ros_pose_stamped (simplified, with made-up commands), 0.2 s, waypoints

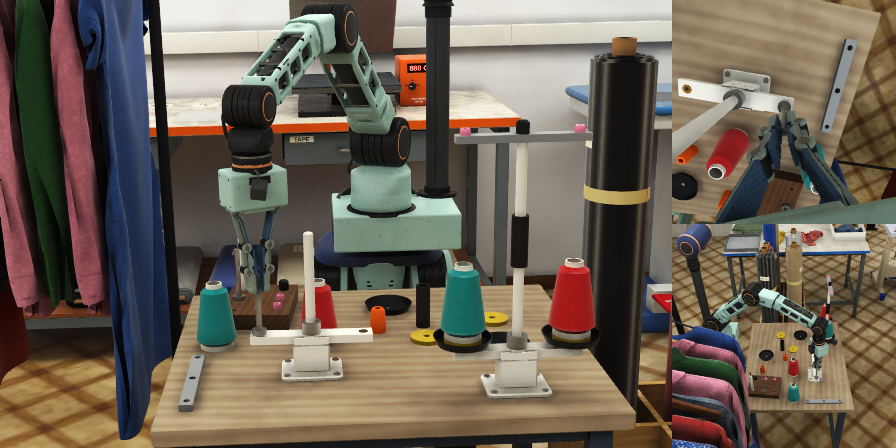R 579 -236 164, 0 0 -100, 43 -90 0, 9. Base. Camera 2078 -131 656, -97 2 -26, 2 100 -2
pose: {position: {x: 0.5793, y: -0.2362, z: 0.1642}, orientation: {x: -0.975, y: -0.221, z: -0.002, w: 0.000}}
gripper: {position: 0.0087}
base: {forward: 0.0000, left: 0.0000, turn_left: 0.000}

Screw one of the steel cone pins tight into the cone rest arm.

pose: {position: {x: 0.5797, y: -0.2351, z: 0.1643}, orientation: {x: -1.000, y: 0.011, z: 0.000, w: 0.001}}
gripper: {position: 0.0000}
base: {forward: -0.0001, left: 0.0000, turn_left: 0.000}
